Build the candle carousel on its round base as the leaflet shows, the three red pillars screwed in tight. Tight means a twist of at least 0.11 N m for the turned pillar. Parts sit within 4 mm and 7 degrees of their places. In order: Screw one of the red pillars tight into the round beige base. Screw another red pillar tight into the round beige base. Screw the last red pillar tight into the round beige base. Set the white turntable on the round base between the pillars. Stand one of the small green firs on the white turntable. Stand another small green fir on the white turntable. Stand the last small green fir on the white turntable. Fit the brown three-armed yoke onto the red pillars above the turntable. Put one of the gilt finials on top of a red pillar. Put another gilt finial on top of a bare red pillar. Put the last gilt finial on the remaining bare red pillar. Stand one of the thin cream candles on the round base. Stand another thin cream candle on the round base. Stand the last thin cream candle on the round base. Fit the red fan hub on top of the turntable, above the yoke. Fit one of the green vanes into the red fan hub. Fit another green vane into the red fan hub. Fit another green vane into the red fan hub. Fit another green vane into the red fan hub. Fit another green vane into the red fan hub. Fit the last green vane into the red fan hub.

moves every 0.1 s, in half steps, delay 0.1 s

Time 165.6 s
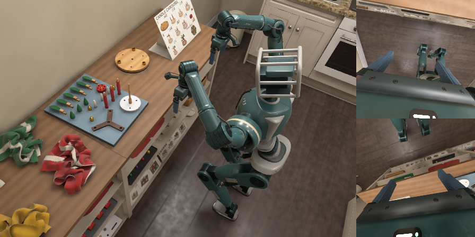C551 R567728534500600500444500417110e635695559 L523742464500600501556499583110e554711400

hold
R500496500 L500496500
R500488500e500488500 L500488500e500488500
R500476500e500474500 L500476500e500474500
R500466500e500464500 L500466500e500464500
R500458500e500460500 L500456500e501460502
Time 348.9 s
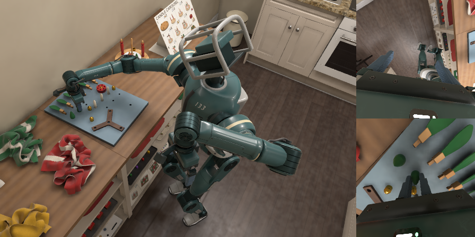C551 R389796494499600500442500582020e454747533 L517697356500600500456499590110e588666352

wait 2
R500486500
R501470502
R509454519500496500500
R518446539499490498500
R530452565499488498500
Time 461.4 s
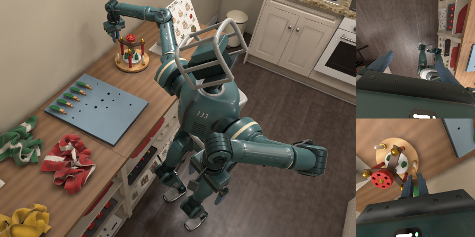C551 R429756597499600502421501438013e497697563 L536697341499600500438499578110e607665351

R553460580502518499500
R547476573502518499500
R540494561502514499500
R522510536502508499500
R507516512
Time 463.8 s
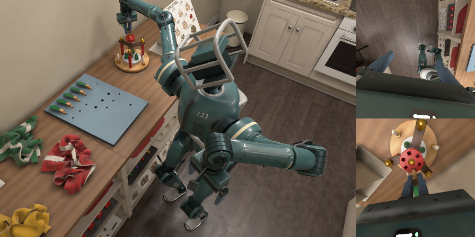C551 R442757617499600503412501452013e499701565 L536697341499600500438499578110e606666351

hold
hold
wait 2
R501500502
hold
hold
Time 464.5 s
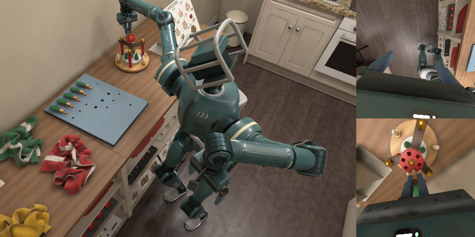C551 R442757617499600503412501452013e499701565 L536697341499600500438499578110e606666351

hold
R500500500498500501514
R500498500
R500498500500500500500
hold
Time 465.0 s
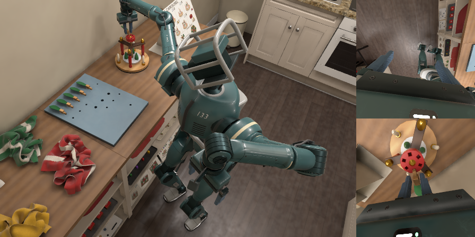C551 R442757617499600502412500452026e498701565 L536697341499600500438499578110e606666351

hold
hold
R500488500
R499466498
R490458483500498500500
R471474454500492500500
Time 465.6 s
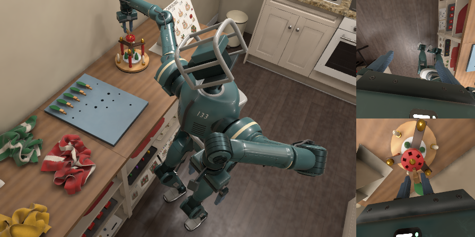C551 R442754617499600503412500452027e498700564 L536697341499600500438499578110e606666351

R456498430500486500500
R449524420500482500500
R446538417497482499500
R446542417497482499500
R446544417498482501500e479516503
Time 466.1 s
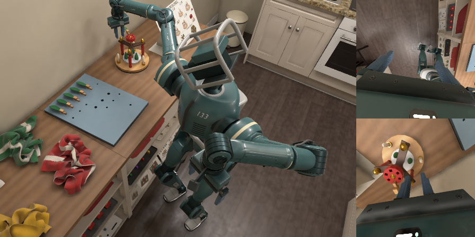C551 R430755598499600502419501441027e498696563 L536697341499600500438499578110e606666351

R448542416498482501500
R448542416498482501500
R446542417497482499500
R446542417499482498500
R446542417500482500500
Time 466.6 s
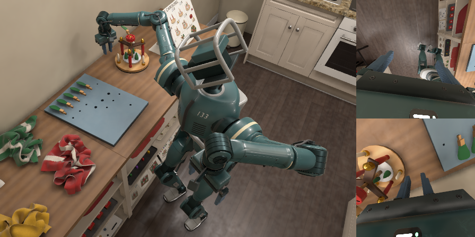C551 R415766575499600501431500428027e490700563 L536697341499600500438499578110e607665351

R448540416498482501500
R446540417498482501500
R446542417500482500500
R447544419500482500500
R451546423498484501500
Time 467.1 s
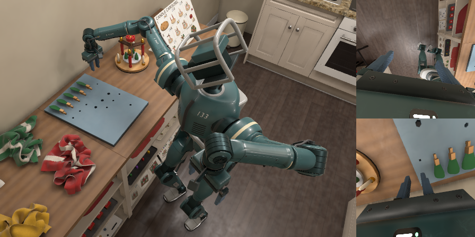C551 R400778552499600500444500417027e474707558 L536697341499600500438499578110e607665351

R462552438498484501500
R473552459500488500500
R487538481
R498522496
R501508502500500500500
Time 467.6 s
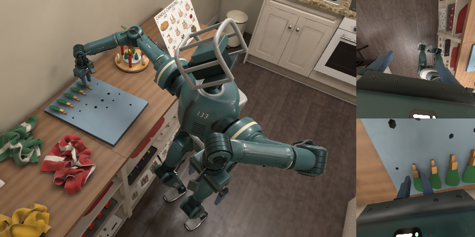C551 R391791537500600500454500411027e463716552 L536697341499600500438499578110e607665351

hold
hold
hold
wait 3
R500508500
R502516499500498500500
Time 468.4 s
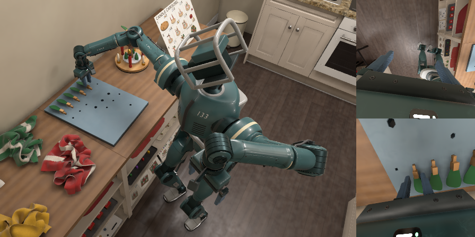C551 R391792537500600500454500411027e463717552 L536697341499600500438499578110e607665351

R502524499
R500528500
R500526500
R500520500
R500512500
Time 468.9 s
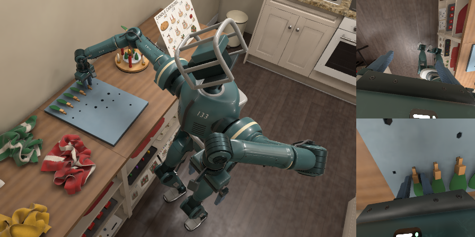C551 R391798537500600500455500411027e461718551 L536697341499600500438499578110e607665351

R500504500
hold
hold
R500500500500500500473
hold
hold
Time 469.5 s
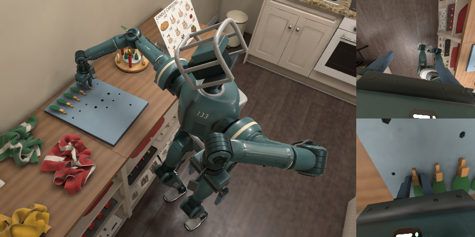C551 R392800537500600500455500411024e461718551 L536697341499600500438499578110e607665351

hold
hold
hold
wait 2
R500486500
R500472500500502500500
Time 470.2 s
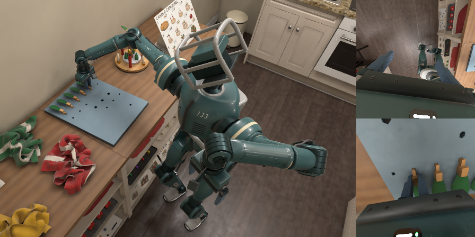C551 R392800537500600500455500411013e461718551 L536697341499600500438499578110e607665351

R503460503500512500500
R508456509500526500500
R519456522501544502500
R530460533501560502500e536474523
R536464537503566501500
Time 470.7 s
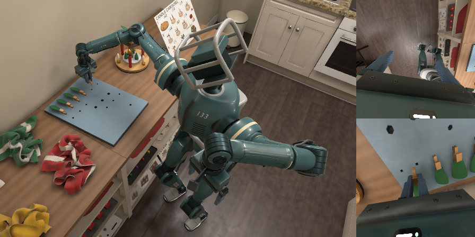C551 R395788541499600501434500425013e465714554 L536697341499600500438499578110e606665351

R537466538503568501500
R537468540502568499500
R537470540502568499500
R538472542503568501500
R537472540503568501500
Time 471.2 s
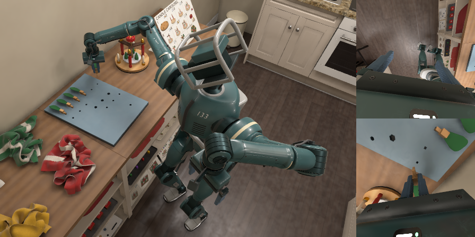C551 R405779552499600503402500481013e476705559 L536697341499600500438499578110e606665351

R537470540502568499500e537480510
R539470540502566499500e536480508
R537470540502566499500
R538472542502568499500
R537472540502568499500
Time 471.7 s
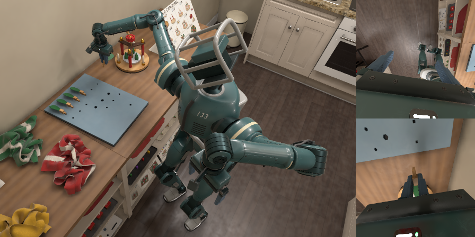C551 R415771563502600504410500544013e487698561 L536697341499600500438499578110e606666351

R539470540501568497500
R539470540501568497500
R539472540503568497500
R539472540503566497500e525482498
R537470540502566499500e526486499
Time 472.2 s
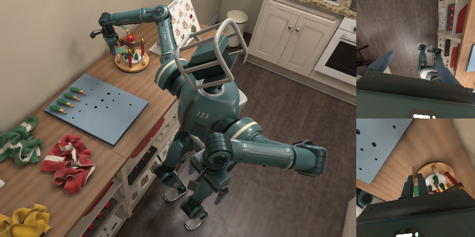C551 R426763574507600503456500590013e494691560 L536697341499600500438499578110e606666351

R537470540499568498500
R539472540501568497500
R538472538501566497500
R538470538501566497500
R537470539499568498500
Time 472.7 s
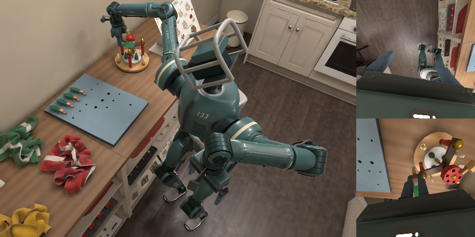C551 R437755585509600498520500598013e500686559 L536697341499600500438499578110e606666351

R537472538499568498500
R537474540499566498500
R537478540499566498500
R537488539499564498500
R532502534499556498500
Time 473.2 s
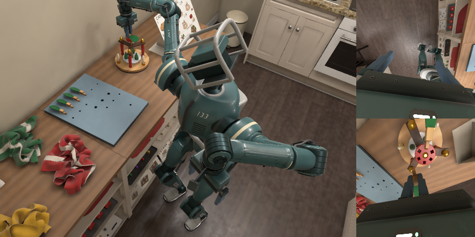C551 R448748596507599491575501566013e504682558 L536697341499600500438499578110e606666351

R518512521500534500500
R505516507e507510506
R500512500
hold
hold
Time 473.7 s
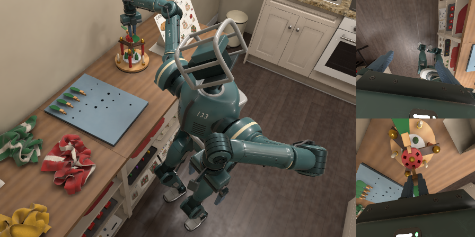C551 R451751600505599489587501549013e506684559 L536697341499600500438499578110e606666351

R500500500500500500500
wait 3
R499502498
R499508498501502502500
R500512500503504503500
R500510500
R500510500500500500500
R499512498
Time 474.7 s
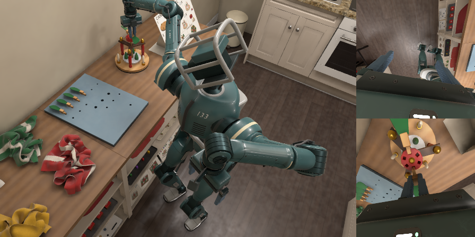C551 R451753600504600491588501547013e507683559 L536697341499600500438499578110e606666351

R499512498
R502510499
R502510499
R500508500
hold
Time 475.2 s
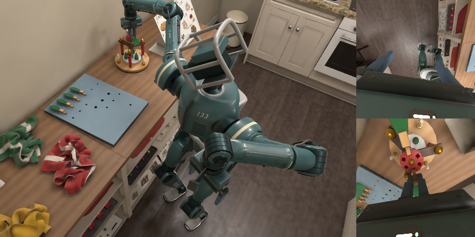C551 R451756599504599490588501547013e507684559 L536697341499600500438499578110e606666351

hold
R500500500500500500514
hold
hold
R500498500
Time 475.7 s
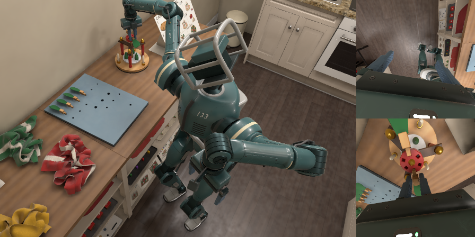C551 R451756600504599491588501547024e507685559 L536697341499600500438499578110e606666351

hold
hold
R500498500
R500484500500496500500
R498464496500488500500
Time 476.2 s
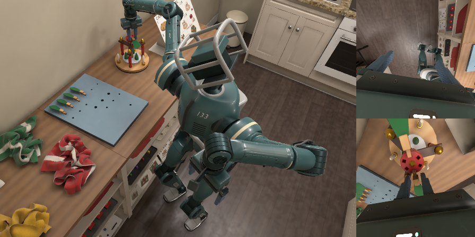C551 R451756599504599491588501547027e507685559 L536697341499600500438499578110e606666351

R486464482501468502500
R469478465501446502500
R460496454502434499500
R456512449500430500500
R457520451501430502500
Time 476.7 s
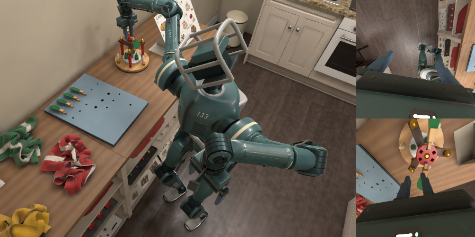C551 R445750593506600494565501576027e505682558 L536697341499600500438499578110e606666351

R458524453501432502500
R457526451501432502500e482518508
R457526451499432503500e480522509
R458526453499432503500e477522508
R458526453499432503500
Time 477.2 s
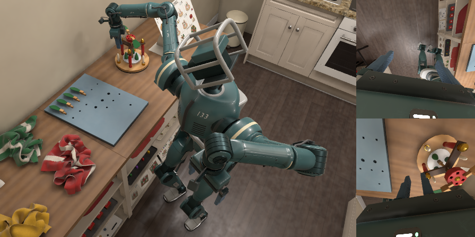C551 R433756579507600499503501600027e500686559 L536697341499600500438499578110e606666351

R457526451498432501500
R457528451498432501500
R457528451499432503500
R458526453499432503500
R457526451498432501500
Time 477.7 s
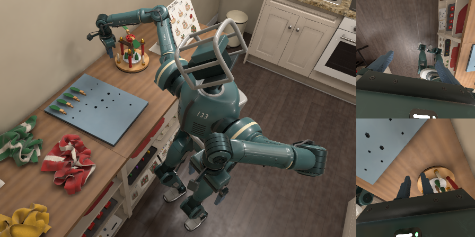C551 R421763566505600503441501581027e492692560 L536697341499600500438499578110e606666351

R457526451498432501500
R455526452498432501500
R457526451498432501500
R457526451498432501500
R458526453498432501500
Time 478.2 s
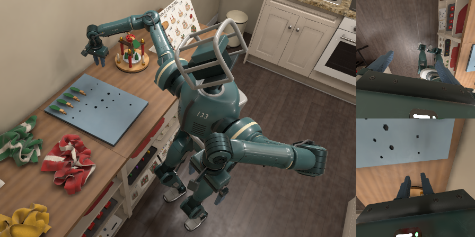C551 R409771552502600504404501527027e481699559 L536697341499600500438499578110e606666351

R457528451498432501500
R457528451496432502500
R459526451497432499500
R457526451497432499500
R457530451497432499500
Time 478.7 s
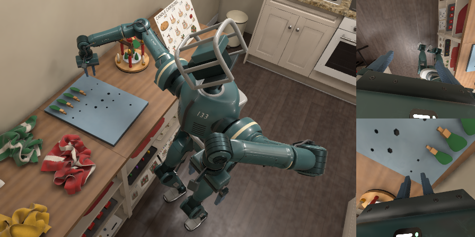C551 R397778539500600502407501463027e469709555 L536697341499600500438499578110e606666351

R459532452498430501500
R464536457498432501500
R469542464499438498500
R481538478500458500500
R492528492
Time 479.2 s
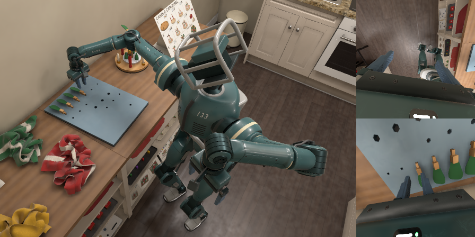C551 R387788526501600500448500414027e458721548 L536697341499600500438499578110e606666351

R500516500500496500500
hold
hold
hold
hold
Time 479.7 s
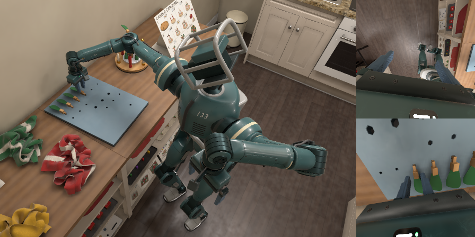C551 R386792525500600500455500411027e456723547 L536697341499600500438499578110e606666351

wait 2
R500508500
R500516500
R500524500
R500528500
R500526500
